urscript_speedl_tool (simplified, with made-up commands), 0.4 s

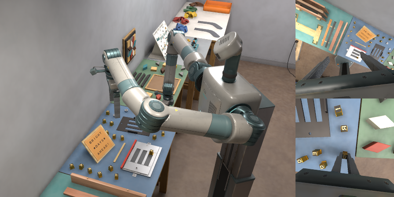R 175 1331 1682, 0 100 0, 40 0 91, 19. L -132 815 1096, 0 100 0, -26 0 96, 128. Base. Camera 1359, 2 57 82, 100 -3 0

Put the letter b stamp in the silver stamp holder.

right: speedl(in_tool([0.001, -0.024, -0.101, 0.00, 0.00, 0.19]), a=5)
right: rq_move(254)
left: speedl(in_tool([0.000, 0.000, 0.000, 0.00, 0.00, 0.00]), a=5)
left: rq_move(0)
set_base([0.000, 0.000, 0.000])
